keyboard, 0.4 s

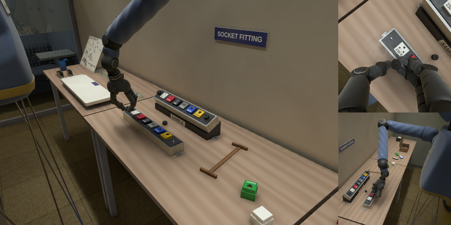R -235 509 1144, 12 95 28, 98 -7 -18, 14, tips 0 -18 176, 15 19 178, -15 17 178. Base. Camera 1396, -2 43 90, 100 4 0

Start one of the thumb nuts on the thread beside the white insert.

> d4 f10 w66 k15 q28 j1 x14
